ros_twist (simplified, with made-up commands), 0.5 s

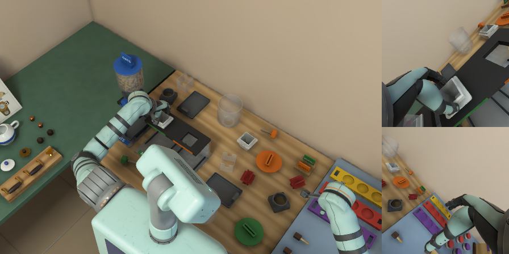R 450 -292 352, 0 0 -100, 100 0 0, 81, tips 13 -10 103, 18 89 104, 3 90 105. L 517 412 170, 2 1 -100, -100 4 -1, 45, tips 12 -10 104, 18 -68 105, 4 -69 105. Base. Camera -242 -281 1478, 48 35 -80, 58 -81 -1

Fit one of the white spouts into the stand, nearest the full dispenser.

right_twist: {linear: {x: 0.000, y: 0.000, z: 0.000}, angular: {x: 0.00, y: 0.00, z: 0.00}}
right_gripper: {position: 0.081}
right_thumb: {thumb_x: 0.000, thumb_y: 0.000, thumb_z: 0.000}
right_index: {index_x: 0.000, index_y: 0.000, index_z: 0.000}
right_middle: {middle_x: 0.000, middle_y: 0.000, middle_z: 0.000}
left_twist: {linear: {x: 0.000, y: 0.000, z: -0.025}, angular: {x: 0.00, y: 0.00, z: 0.00}}
left_gripper: {position: 0.031}
left_thumb: {thumb_x: 0.000, thumb_y: 0.000, thumb_z: 0.000}
left_index: {index_x: 0.000, index_y: 0.000, index_z: 0.000}
left_middle: {middle_x: 0.000, middle_y: 0.000, middle_z: 0.000}
cmd_vel: {linear: {x: 0.000, y: 0.000}, angular: {z: 0.000}}
